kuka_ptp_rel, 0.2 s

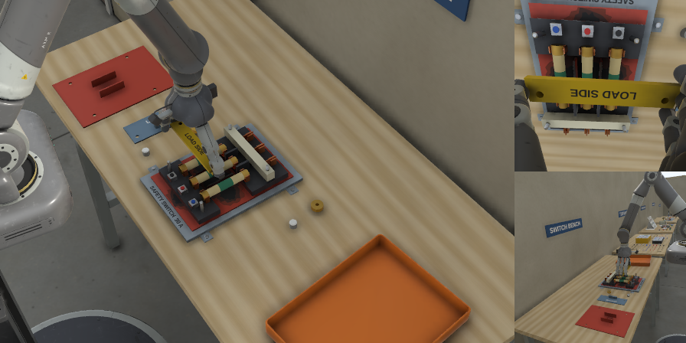R joints -7 29 6 127 -14 28 -88, 469 93 995, 0 0 -100, -16 99 1, 152, tips 0 -98 173, 30 94 175, 0 103 171, -30 94 175. Torso joints 910. Base. Camera 135 -1093 2293, 25 61 -75, 91 -42 -4

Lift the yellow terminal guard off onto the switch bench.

PTP_REL {A1 -2.22, A2 4.34, A3 0.00, A4 -7.47, A5 -1.09, A6 3.62, A7 0.95}
SET_thumb({thumb_x 0.0, thumb_y -1.4, thumb_z -0.1})
